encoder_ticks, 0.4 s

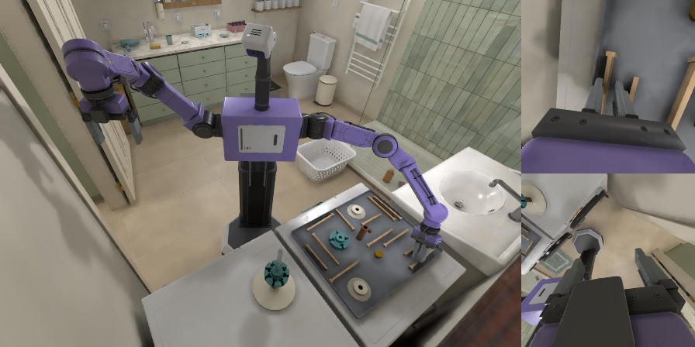R joints 169 37 27 63 68 159 113, 431 -414 581, 0 0 -100, 0 -100 0, 94. L joints 106 62 12 48 13 -49 69, 515 673 37, 43 -10 -89, -81 -48 -34, 22. Torso joints 823. Base. Camera 1014 -54 1022, -71 5 -70, 3 100 4
3974,2466,2352,2760,2818,3855,3339,94,3249,2753,2180,2596,2198,1491,2831,22,823,0,0,2048

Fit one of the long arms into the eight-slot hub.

3974,2466,2352,2760,2818,3855,3339,94,3214,2747,2201,2573,2216,1484,2825,22,823,0,0,2048
